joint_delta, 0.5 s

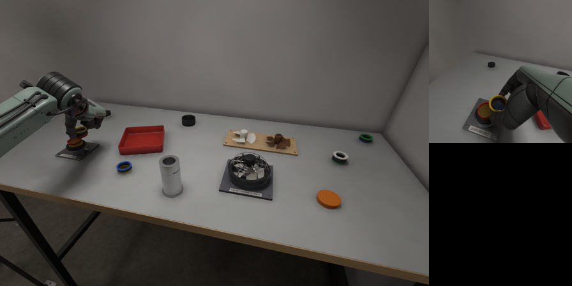R joints 5 -6 110 31 -69 0, 535 105 950, -2 50 -87, 100 4 0, 24, tips 20 26 149, 20 84 150, 8 54 76, -14 51 67. Torso joints 787. Base. Camera 61 -514 1312, 80 25 -54, 30 -95 1

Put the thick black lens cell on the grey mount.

R505503497503489490485t501513498i501488498m500500500r500500500 B500500500
